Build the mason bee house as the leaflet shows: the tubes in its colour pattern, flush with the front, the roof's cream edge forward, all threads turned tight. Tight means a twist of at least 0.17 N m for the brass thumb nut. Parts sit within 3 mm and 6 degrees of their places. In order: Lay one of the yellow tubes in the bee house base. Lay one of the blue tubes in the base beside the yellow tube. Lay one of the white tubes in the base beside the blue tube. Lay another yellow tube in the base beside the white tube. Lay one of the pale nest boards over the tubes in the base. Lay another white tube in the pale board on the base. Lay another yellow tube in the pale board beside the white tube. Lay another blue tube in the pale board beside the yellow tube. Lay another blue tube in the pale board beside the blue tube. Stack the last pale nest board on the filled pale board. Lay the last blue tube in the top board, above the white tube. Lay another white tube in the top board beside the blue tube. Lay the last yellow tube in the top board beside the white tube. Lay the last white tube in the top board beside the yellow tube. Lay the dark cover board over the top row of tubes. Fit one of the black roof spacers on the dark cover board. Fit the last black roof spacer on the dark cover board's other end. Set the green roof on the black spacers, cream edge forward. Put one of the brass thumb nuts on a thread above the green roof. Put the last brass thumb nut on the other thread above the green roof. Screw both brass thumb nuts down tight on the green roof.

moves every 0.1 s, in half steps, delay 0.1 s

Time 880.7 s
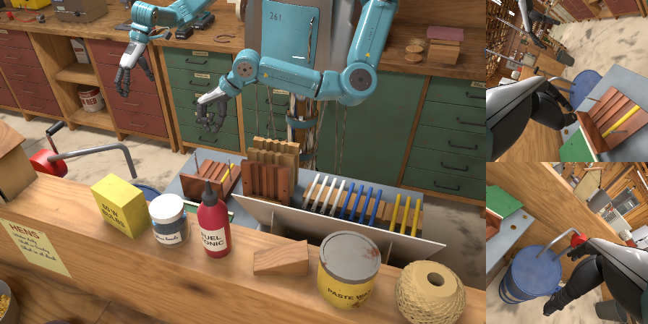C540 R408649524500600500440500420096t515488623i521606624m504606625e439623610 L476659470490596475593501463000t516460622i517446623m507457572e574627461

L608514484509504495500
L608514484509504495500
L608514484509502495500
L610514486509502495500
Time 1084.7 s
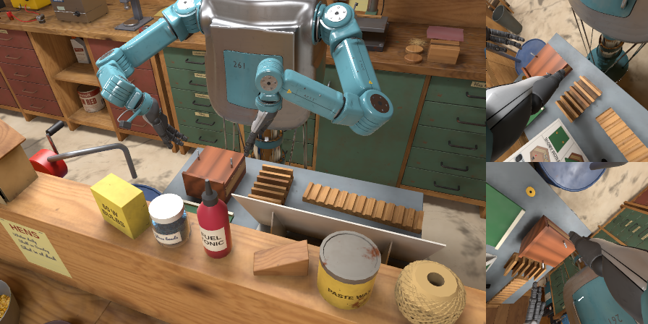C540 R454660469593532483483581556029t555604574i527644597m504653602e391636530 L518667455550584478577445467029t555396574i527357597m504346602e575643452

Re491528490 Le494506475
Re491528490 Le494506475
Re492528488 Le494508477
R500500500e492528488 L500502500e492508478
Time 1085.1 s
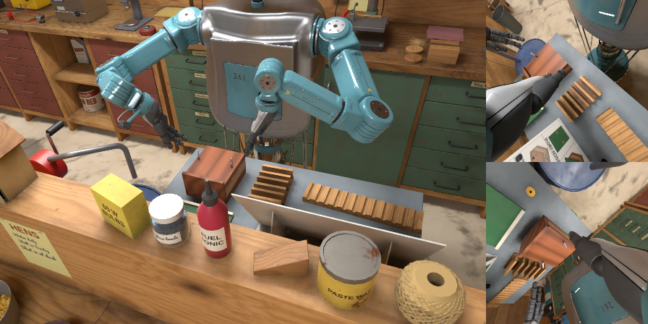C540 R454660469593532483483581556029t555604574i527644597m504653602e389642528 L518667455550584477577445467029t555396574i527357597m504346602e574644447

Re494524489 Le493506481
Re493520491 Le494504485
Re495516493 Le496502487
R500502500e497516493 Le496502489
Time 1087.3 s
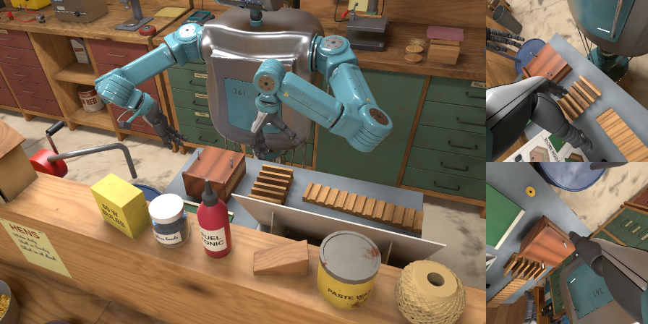C540 R454660469593532483483581556029t555604574i527644597m504653602e388649524 L518668454550584478577446467096t516508624i524397625m506396626e576645442

L539534464506496515500t500488500i500513500m500511500e590492521
R502500500 L546542453507494519500t500489500i500512500m500511500e600506533
L552548446508494522500t500489500i500512500m500512500
L556552445508494524500t500486500i500512500m500512500
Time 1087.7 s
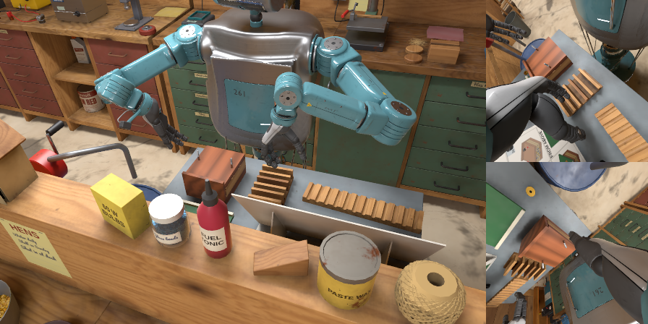C540 R454660469593532483483581556029t555604574i527644597m504653602e388649524 L527676446540590484584456467065t515493624i524414625m506411626e595646449

L556552443506492523500t500488500i500512500m500512500
L556550443506492523500t500491500i500505500m500512500
L557548441508492524500t500498500i500505500m500506500
L559548441508492524500t500498500m500505500
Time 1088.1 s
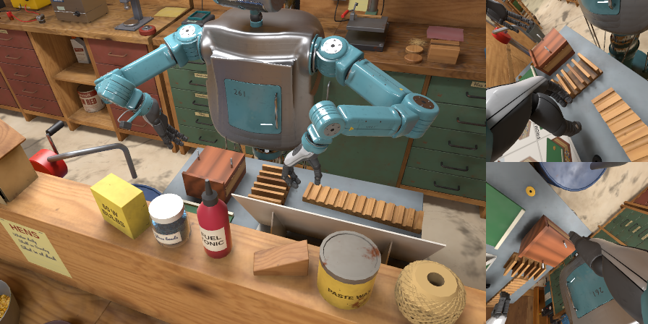C540 R454660469593532483483581556029t555604574i527644597m504653602e388649524 L538687434524597491592474470039t515480625i524426625m506426626e611648459

L559548441506494523500t500499499m500501499
L556546445506494523500t500493499i500504500m500504499
L549542448505494521500t500499500i500501500m500501500
L540534458506494515500t500496500i500502500m500503500
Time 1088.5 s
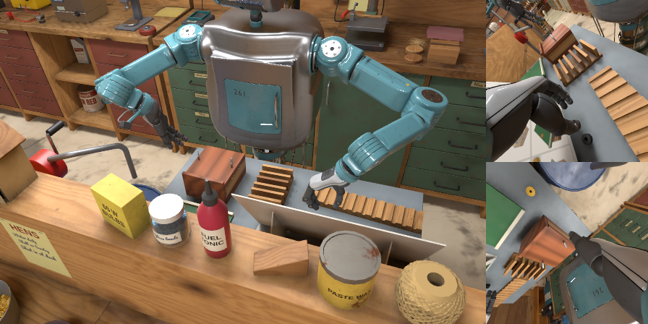C540 R454660469593532483483581556029t555604574i527644597m504653602e388649524 L550697422507600498596492474032t515476624i524430625m506429625e617649465

L529522470504496511500t500502500i500498500m500499500
L517512483t500502500
L505506493500500502500
hold
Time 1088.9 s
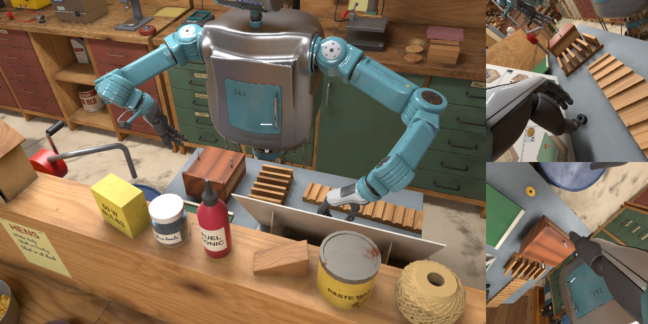C540 R454660469593532483483581556029t555604574i527644597m504653602e388649524 L555701416500600500597500476033t515477624i524429625m506429625e616650465

hold
hold
hold
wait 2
L504512501
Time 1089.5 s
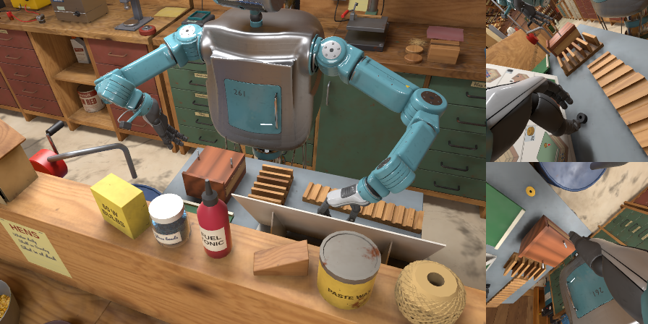C540 R454660469593532483483581556029t555604574i527644597m504653602e388649524 L555701416500600500597500476035t515478624i524428625m506428625e616650465

L506526501t500498500i500503500m500502500
L506532503t500497500i500502500m500501500
L504530503t501492499i500504499m500503499
L502526500t500499500i500501500m501500500
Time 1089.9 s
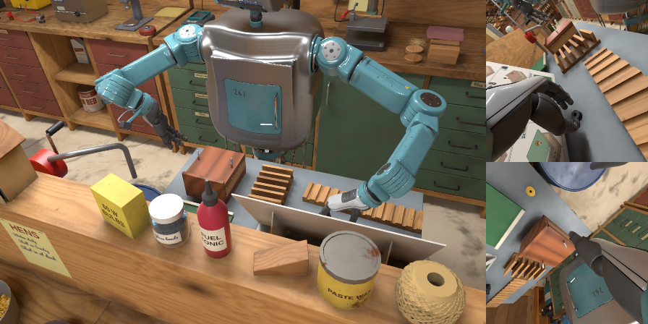C540 R454660469593532483483581556029t555604574i527644597m504653602e388649524 L556707417500600500597500476030t515475624i524431625m506430625e616652466

L502522500t500495499i500503499m500503499
L500512500t499501501i500501501m500500501
L500504500500502500500t500498501i500504501m500506501
Lt500498501i500503501m500503501
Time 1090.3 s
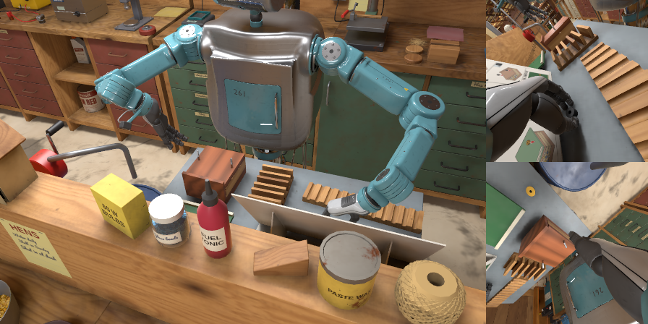C540 R454660469593532483483581556029t555604574i527644597m504653602e388649524 L556710417500600500597500475026t515473624i524433626m506432625e616653466

Lt500496500i500506500m500505500
Lt500499499i500503499m500501499
Lt500493498i499505499m500504499
Lt500498500i500502500m500502500
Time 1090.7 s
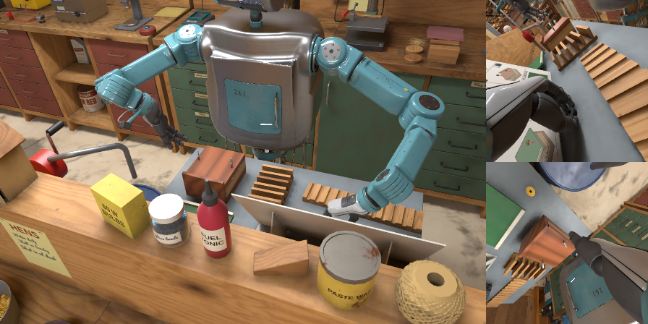C540 R454660469593532483483581556029t555604574i527644597m504653602e388649524 L556710417500600500597500475017t515469624i524438625m506436625e616653466

Lt500499500i500502500m500501500
L500498500t501494499i500504499m500503499
L500484500t501487496i499507498m500505498
L500464500t501486495i499506497m500506497
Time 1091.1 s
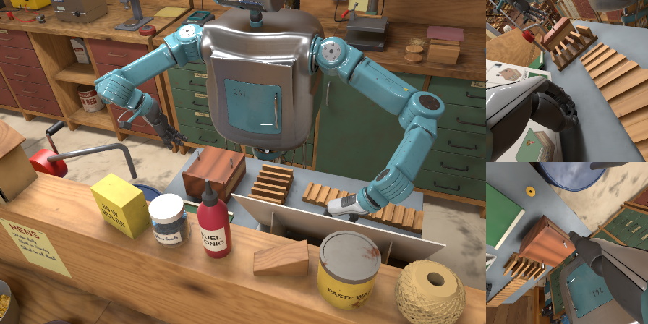C540 R454660469593532483483581556029t555604574i527644597m504653602e388649524 L556709417500600500597500475014t515468624i524440625m507437625e616653466

L495438503t501486496i499508498m499507498
L486420510500502500500t501488496
L470414519500504500500t501487496m499507498
L454420533500506500500t501488496m500507497
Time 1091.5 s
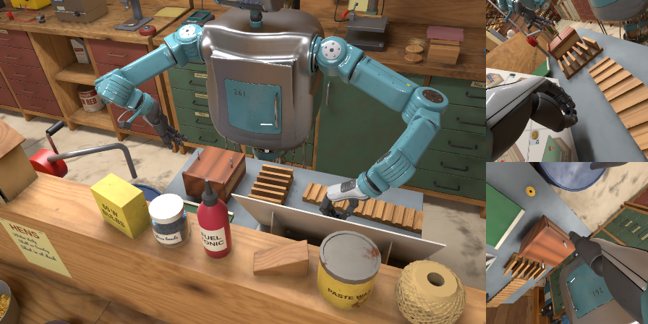C540 R454660469593532483483581556029t555604574i527644597m504653602e388649524 L553693419500600500597500474012t515466623i524441625m506438625e617648465

L436438544500508500500t501490497i498505498
L422458552502510500500t501491498i498504498m501505498
L417476557502512500500t501492498
L415488559500512500500t501492498i499503499
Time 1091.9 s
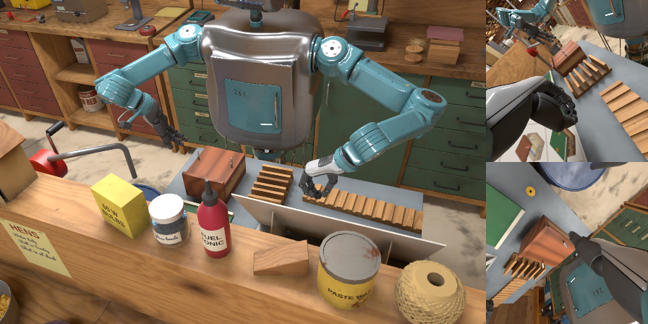C540 R454660469593532483483581556029t555604574i527644597m504653602e388649524 L537683429500600500594500467013t515467624i523441625m506438625e613649461

L415492559500510500500e460514471
L413490558502512502500m500504499e453514468
L413492560502512502500t501492498
L413492560500512500500
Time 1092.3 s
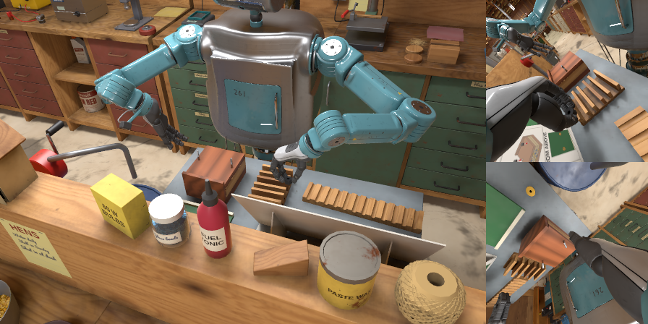C540 R454660469593532483483581556029t555604574i527644597m504653602e388649524 L518682442500600500591500459014t515467624i524440625m507438625e602653454

L415492559500512500500t501493498
L415490559500512502500t501494498
L415492561502510502500i500503499
L415490559500510500500m500504498
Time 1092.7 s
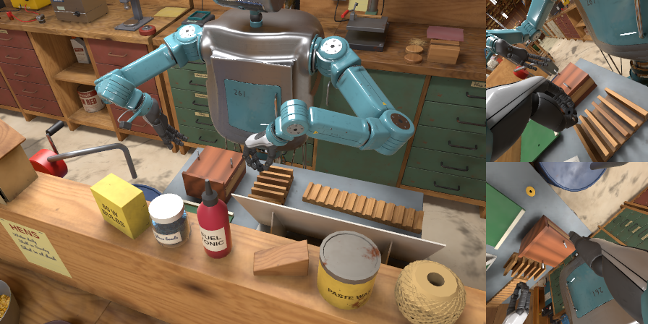C540 R454660469593532483483581556029t555604574i527644597m504653602e388649524 L500680455500600500587500451014t515468624i524440625m507438625e586656448

L420492555500512500500t501493498
L427492550500510502500t501492498i499504499
L445494537500506502500t501491498m499505498
L465496525500504502500t501490497
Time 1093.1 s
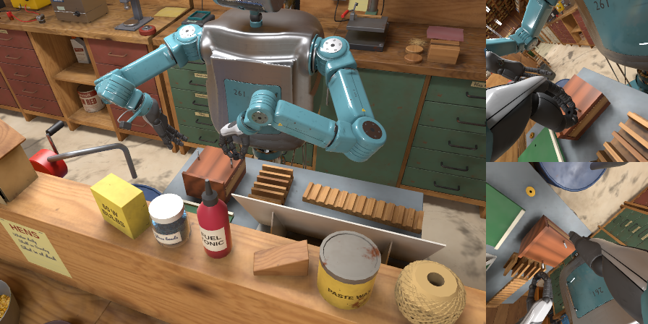C540 R454660469593532483483581556029t555604574i527644597m504653602e388649524 L485678466501600500584499446013t516468624i524441625m506438625e568657444

L484498513i499505498
Lt501491497
L500500500t501492498i499504498
hold
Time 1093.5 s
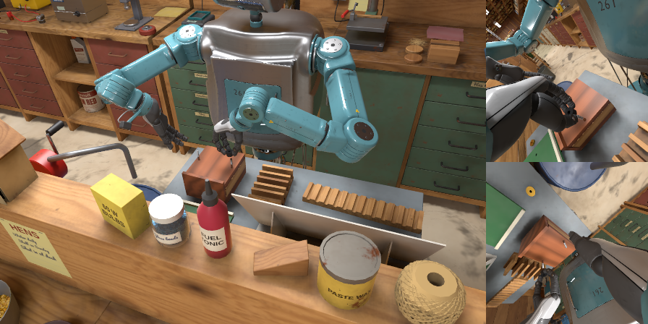C540 R454660469593532483483581556029t555604574i527644597m504653602e388649524 L482678467500600499583500445013t516467624i524441625m506438625e566657444

Lt501491498i499505499
Lt501490497
hold
hold
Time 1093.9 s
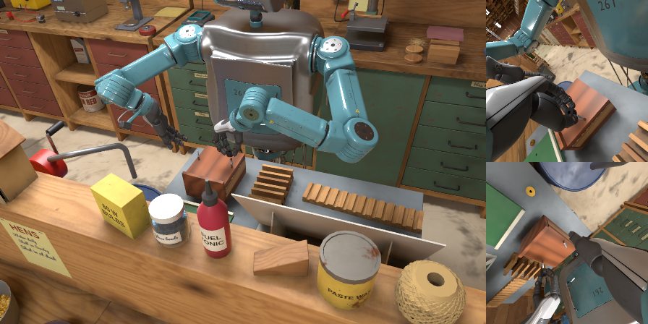C540 R454660469593532483483581556029t555604574i527644597m504653602e388649524 L482678467500600500583500445013t516467624i524441625m506438625e566657444

L502508500t500492498i499504498
L504516501t500493498m501504498
L504518499t500494498
L502514498t500493498i499503499
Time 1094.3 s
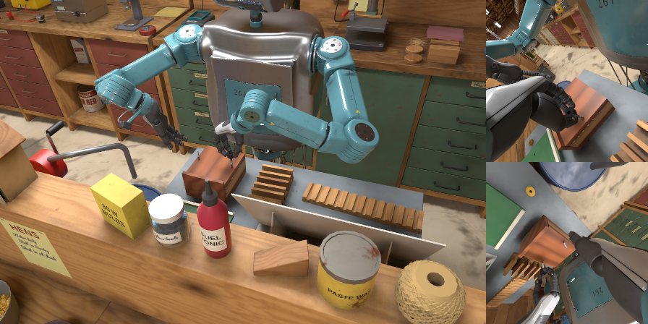C540 R454660469593532483483581556029t555604574i527644597m504653602e388649524 L483680467500600500583500445013t515468624i524441625m506438625e567658445

L500514500t501491497i499504499
L498512500t501489497m499505498
L500508500t501489497i499505499
Lt501489497m500506498
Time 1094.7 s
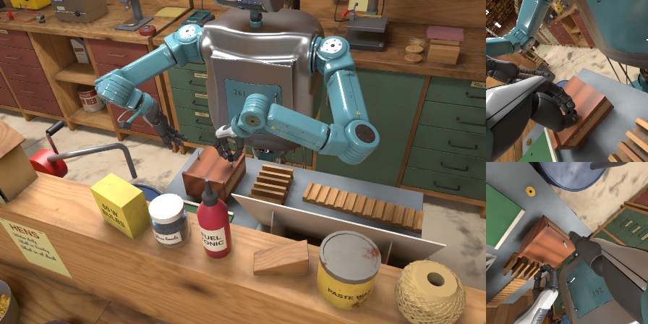C540 R454660469593532483483581556029t555604574i527644597m504653602e388649524 L483683467500600500583500445013t515467624i524440625m506438625e568659445

Li498506498m500506498
hold
L500502500t501491498i498505498
L500512500
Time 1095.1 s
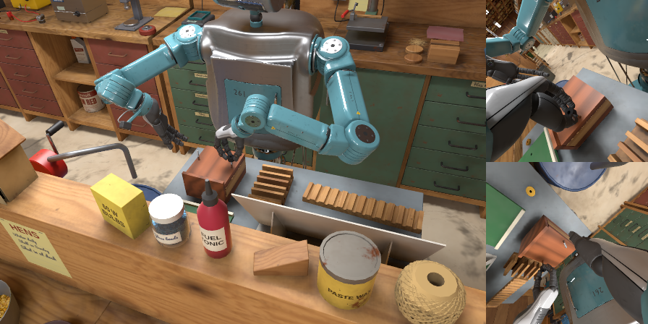C540 R454660469593532483483581556029t555604574i527644597m504653602e388649524 L483683467500600500583500445013t515467624i524441625m506438625e568660445

L500522500m500505498
L500526500t501491497i500504499
L500522500t501492497m500504498
L500512500t501493498i500503499m500504499
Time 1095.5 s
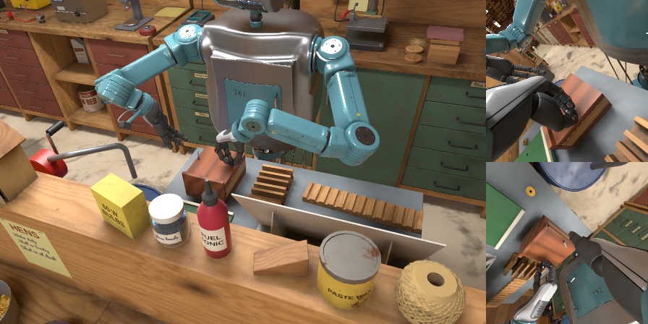C540 R454660469593532483483581556029t555604574i527644597m504653602e388649524 L483688467500600500583500445013t515467624i524441625m506438625e569662447

hold
Lt501491498i499504499
Lm500505498
hold
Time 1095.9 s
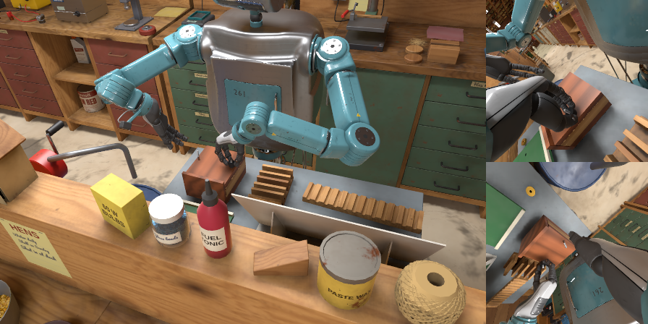C540 R454660469593532483483581556029t555604574i527644597m504653602e388649524 L483688467500600500583500445013t516467624i524440625m506438625e569662447

L500506500t500492498e502494498
L500510500t500493498m500504498e502498500
L500512498t500494498i499503499
L500510500t500495499m500503499
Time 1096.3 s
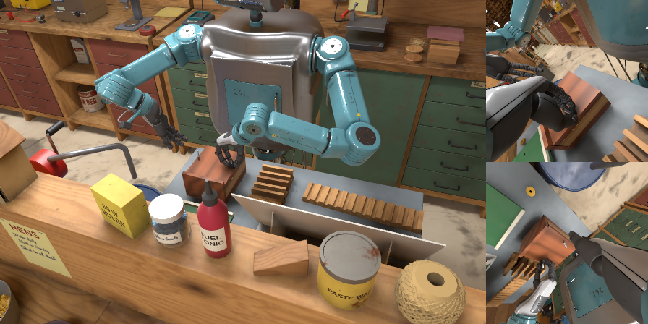C540 R454660469593532483483581556029t555604574i527644597m504653602e388649524 L483690467500600500583500445013t515468624i524441625m506438625e569662447

L500506500
Lt501494498
Lt501493498
hold
Lt500495499i499502499
Lt500499500i500501500m500501500
Lt500501500i500499500m500499500
Lt500501500i500499500m500498500
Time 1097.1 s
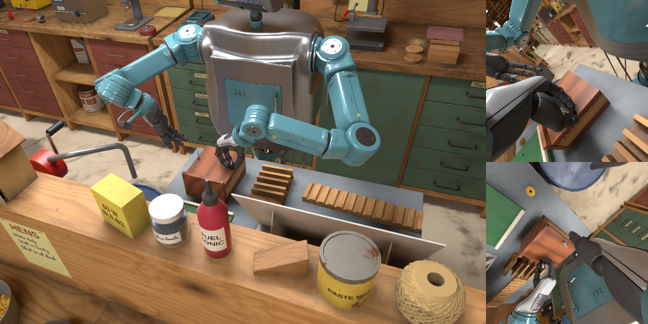C540 R454660469593532483483581556029t555604574i527644597m504653602e388649524 L483690467500600500583500445016t515469624i524440625m506437625e570663447

Lt500502500i500498500m500498500
Lt500503500i500497500m500497500
Lt500504500i500495500m500496500
Lt500503500i500495500m500497500
Li500496500m500499500
